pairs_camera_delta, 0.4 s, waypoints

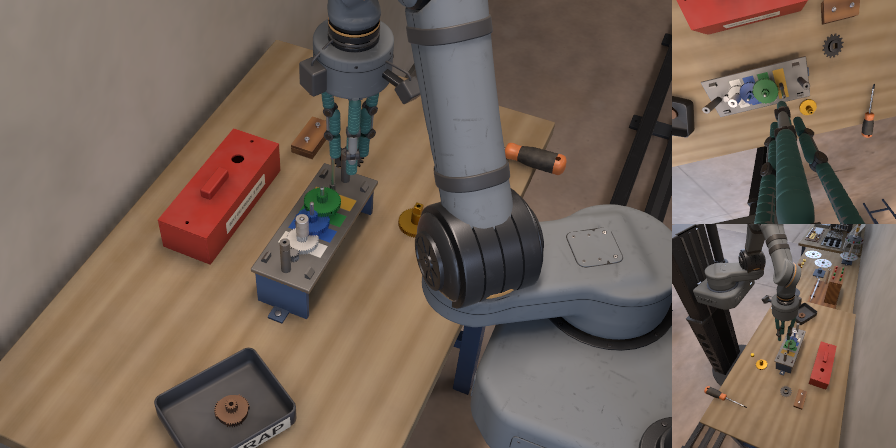R 20 -98 1269, -1 67 74, -8 -74 66, 30. Base. Camera 1059, 0 -67 -74

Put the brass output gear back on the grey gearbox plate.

position x=+106 y=+53 z=+108 rotation rx=-0.2 ry=+0.1 rz=-0.1 | base forward=+0 left=+0 turn_left=+0.0
